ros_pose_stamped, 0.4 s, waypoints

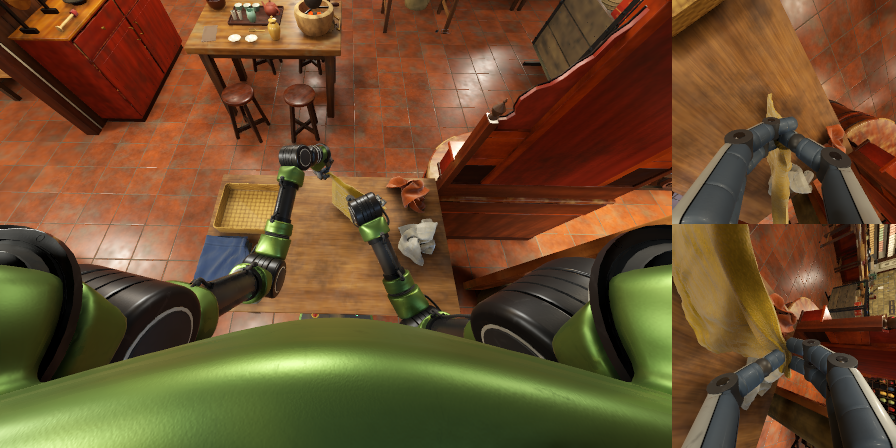R 490 -152 1092, 64 -49 -60, 37 -48 79, 1, tips 0 -7 144, 12 11 148, -12 11 148. L 637 38 1092, 21 -16 -96, 72 -64 26, 0, tips 0 -1 143, 12 5 143, -12 -6 147. Base. Head 0 66. Camera 94 0 1811, 41 0 -91, 0 -100 0
right_pose: {position: {x: 0.4899, y: -0.1516, z: 1.0920}, orientation: {x: 0.830, y: 0.330, z: 0.232, w: 0.386}}
right_gripper: {position: 0.0012}
right_thumb: {thumb_x: 0.0000, thumb_y: -0.0074, thumb_z: 0.1435}
right_index: {index_x: 0.0115, index_y: 0.0106, index_z: 0.1477}
right_middle: {middle_x: -0.0115, middle_y: 0.0112, middle_z: 0.1478}
left_pose: {position: {x: 0.6370, y: 0.0377, z: 1.0924}, orientation: {x: 0.902, y: 0.410, z: 0.063, w: 0.117}}
left_gripper: {position: 0.0000}
left_thumb: {thumb_x: 0.0000, thumb_y: -0.0013, thumb_z: 0.1425}
left_index: {index_x: 0.0115, index_y: 0.0053, index_z: 0.1427}
left_middle: {middle_x: -0.0115, middle_y: -0.0057, middle_z: 0.1473}
base: {forward: 0.0000, left: 0.0000, turn_left: 0.000}
head: {pan: 0.000, tilt: 1.149}

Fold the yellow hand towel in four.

right_pose: {position: {x: 0.4489, y: -0.1210, z: 1.0505}, orientation: {x: 0.839, y: 0.357, z: 0.206, w: 0.355}}
right_gripper: {position: 0.0000}
right_thumb: {thumb_x: 0.0000, thumb_y: 0.0224, thumb_z: 0.1246}
right_index: {index_x: 0.0115, index_y: -0.0184, index_z: 0.1312}
right_middle: {middle_x: -0.0115, middle_y: -0.0182, middle_z: 0.1319}
left_pose: {position: {x: 0.5951, y: 0.0696, z: 1.0506}, orientation: {x: 0.900, y: 0.414, z: 0.064, w: 0.116}}
left_gripper: {position: 0.0006}
left_thumb: {thumb_x: 0.0000, thumb_y: -0.0277, thumb_z: 0.1230}
left_index: {index_x: 0.0115, index_y: 0.0223, index_z: 0.1315}
left_middle: {middle_x: -0.0115, middle_y: 0.0240, middle_z: 0.1296}
base: {forward: 0.0000, left: 0.0001, turn_left: 0.000}
head: {pan: 0.002, tilt: 1.149}
